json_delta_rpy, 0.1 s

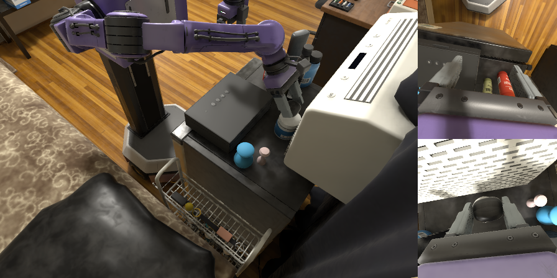R 668 18 952, 59 0 -81, 0 -100 0, 56. L 370 111 999, 0 0 -100, 0 100 0, 94. Camera 792 -516 1525, -35 42 -84, 77 64 0

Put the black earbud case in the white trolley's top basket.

{"right": {"position": {"x": -1.2, "y": -18.8, "z": 0.1}, "rotation": {"roll": 0.0, "pitch": 0.7, "yaw": 2.8}, "grip": 0.49}}
